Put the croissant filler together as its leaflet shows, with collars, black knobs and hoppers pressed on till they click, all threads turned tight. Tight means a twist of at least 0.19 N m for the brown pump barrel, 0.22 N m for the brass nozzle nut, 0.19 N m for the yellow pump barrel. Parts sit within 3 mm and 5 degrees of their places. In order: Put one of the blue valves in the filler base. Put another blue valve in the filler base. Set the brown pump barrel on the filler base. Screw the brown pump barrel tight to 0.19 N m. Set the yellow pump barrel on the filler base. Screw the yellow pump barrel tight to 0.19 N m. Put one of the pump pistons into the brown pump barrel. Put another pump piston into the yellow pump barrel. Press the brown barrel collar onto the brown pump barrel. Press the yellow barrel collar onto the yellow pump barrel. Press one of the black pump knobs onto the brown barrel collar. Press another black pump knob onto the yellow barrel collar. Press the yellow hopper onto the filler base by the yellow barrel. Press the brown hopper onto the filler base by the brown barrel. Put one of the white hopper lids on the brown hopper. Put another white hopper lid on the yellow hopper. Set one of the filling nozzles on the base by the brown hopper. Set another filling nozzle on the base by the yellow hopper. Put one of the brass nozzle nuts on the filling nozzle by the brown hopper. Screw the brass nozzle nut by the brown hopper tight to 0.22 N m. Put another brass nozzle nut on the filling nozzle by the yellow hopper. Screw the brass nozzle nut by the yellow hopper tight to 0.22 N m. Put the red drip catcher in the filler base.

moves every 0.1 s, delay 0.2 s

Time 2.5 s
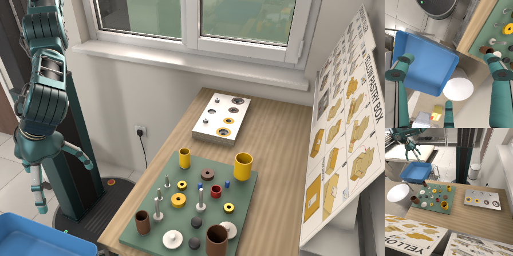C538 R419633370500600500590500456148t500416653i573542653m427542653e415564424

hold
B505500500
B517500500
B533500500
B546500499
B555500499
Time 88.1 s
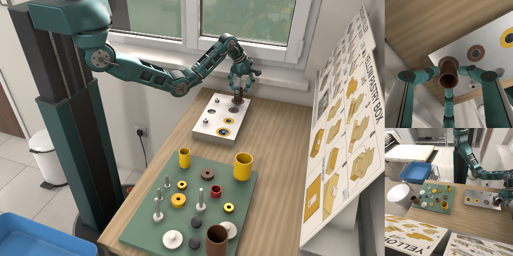C538 R555677545500600500402500479045t500469652i527515652m474515652e486652517

Rt500503500i498499500m502499500
R501499501t500504500i497498500m504498500
Rt500504500
R500500500500504500500t500504500i497498500m504498500
R499500500500523500500t500504500i497498500m504498500
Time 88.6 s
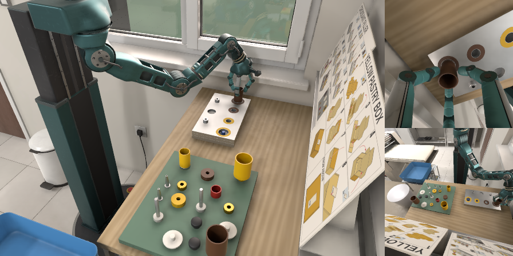C538 R555677545500600500402500479040t500472652i525514652m476514652e486652517

R499500500499542500500t500499500i497498500m499500500
R500500500499552500500t500501500i501500500m501500500
R500500500499554500500t500507497i493496497m508495496
R500500500500554500500t500514495i486492494m517490493
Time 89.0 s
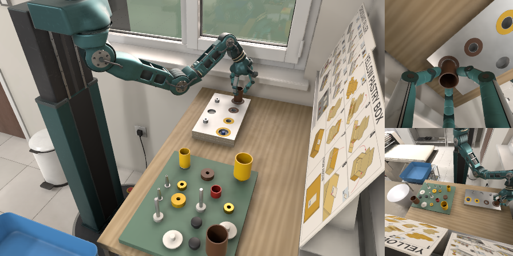C538 R555677545500600500402500518038t500472653i523513652m477514653e486649522

R500500500500553500500t500518492i480489490m521488489
R500499500499545499500t500517493
R500499499499536500500
R500499500500531500500
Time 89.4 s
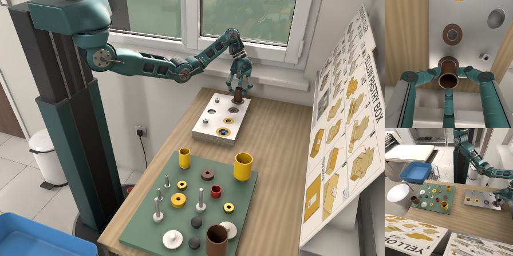C538 R555677545499600501435499576034t500474652i522512652m479512652e489639527

R500499499500525500500m519489490
R500499499500513500500
hold
hold
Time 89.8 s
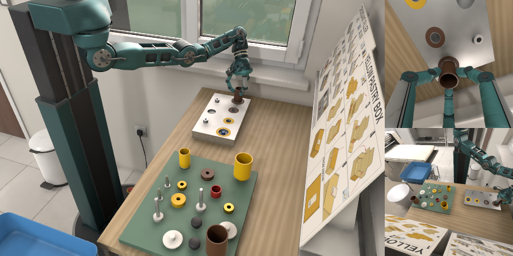C538 R555677546500600500478500597034t500474652i522512651m479512652e494620530

Rt500513495i485491493m515491493
R500499499500497500500t500505498i494496498m506496498
R500499499500487500500t500499500i501500500m499500500
R499499499500476500500t500499500
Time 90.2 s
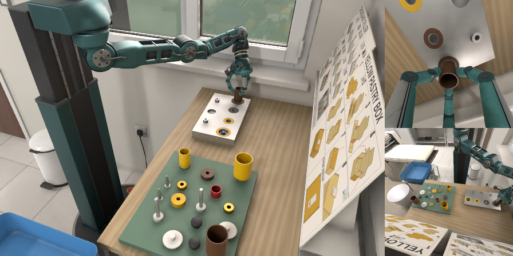C538 R555677546499600500478500598034t500474652i522512652m479512652e494620530

R499499499500470499500t500498500i501501500m499501500
R499500500500464500500t500498500i501501500m499501500
R499500500500455500500t500497500i502501500m498501500
R500500500500448500500
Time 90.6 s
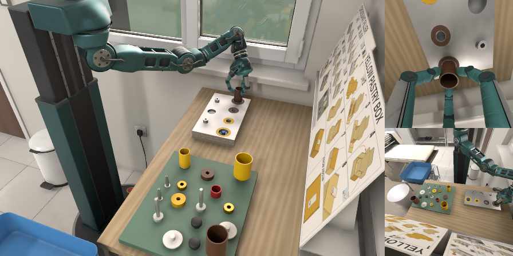C538 R555677545500600500452500588038t500472652i524514652m476514652e491634528

R500500499500446500500i502501500m498501500
R500500499500446500500m498501500
R500500499500446500500
R500500499501457500500t500499500i501501500
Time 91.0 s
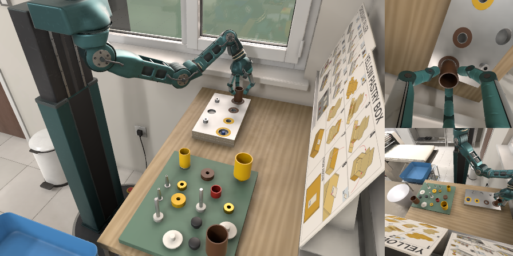C538 R555677545500600500404500527043t500469652i526515652m474515652e486650521

R500500499501478500500
R500500500
R500500500500500500500
hold
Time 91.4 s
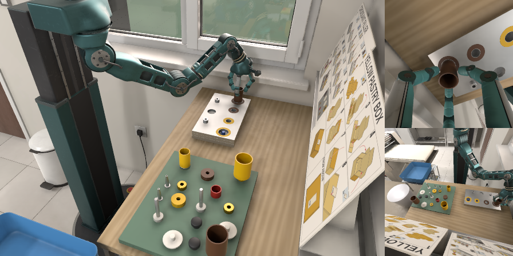C538 R555677545500600500402500478045t500469652i527515652m473515652e486652517

Rt500504500i496498500m504497500
R500500500
Rt500504500
R500500500500501500500t500504500i496498500m504497500
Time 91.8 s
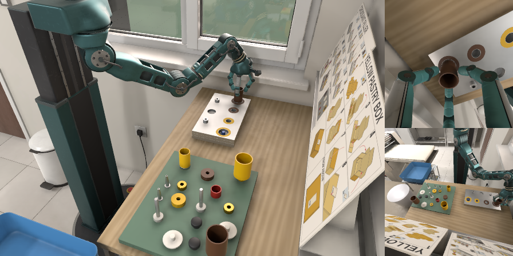C538 R555677545500600500402500478042t500470652i526515652m475515653e486652517

R500500500500513500500t500502500i496498500m501500500
R500500500500533500500t500501500i499500500m501499500
R500500500500548500500t500506498i493496497m509495496
R500500501499553500500t500513495i485492493m518490492
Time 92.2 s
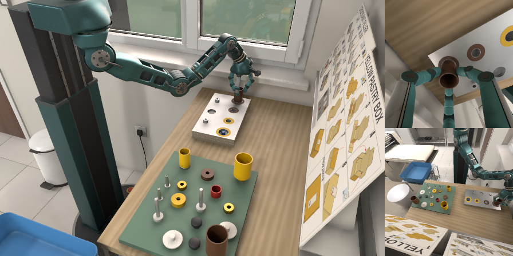C538 R555677545500600500401500485037t500473653i523513653m477513653e486652518

R500500501499554500500t500517492i480489489m522487488
R500500500500555500500t500516493m521488489
R500499500500549499500i481489490
R500499500499540500500
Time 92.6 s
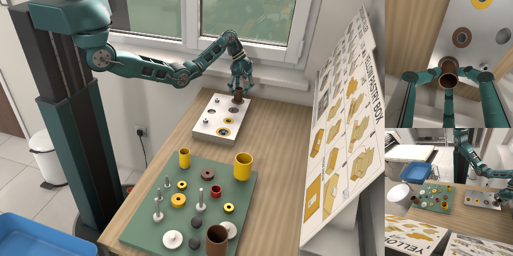C538 R555677545499600500422500562034t500474652i522512652m478512652e489641526

R500499500500533500500
R500499500500529500500
R500499499500519500500
R500499499500508500500
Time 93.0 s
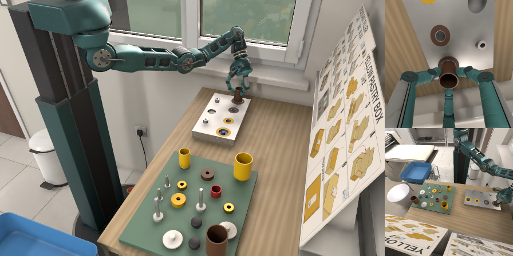C538 R555677545500600500467500594034t500474652i522512652m479512652e493625529

hold
hold
hold
hold
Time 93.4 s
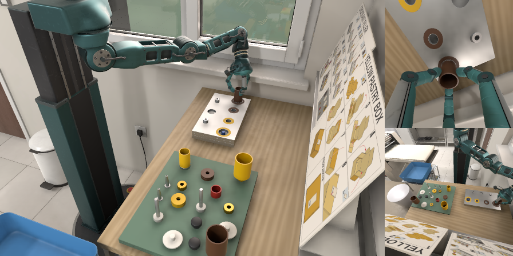C538 R555677545500600500479500598034t500474652i522512652m479512652e494621530

Rt500509497i489494495m511493495
R500499500500497500500t500501500i499499500m501499500
R500499500500487500500t500499500i501500500m499500500
R500499500500477500500t500499500i501501500m499501500
R499500499500471500500t500498499i501501499m498501499
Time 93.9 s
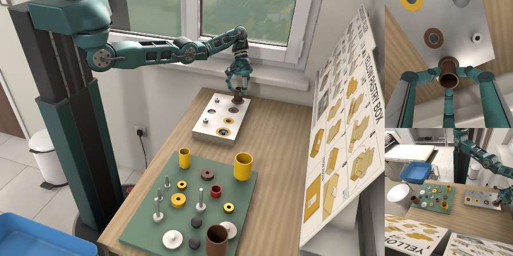C538 R555677546500600500475500597036t500473652i523513652m478513653e494622530

R499500500500465500500t500497500i501501500
R499501500500456500500i502501500m498501500
R500500500500449500500m497502500
R500500499500446500500i502501500
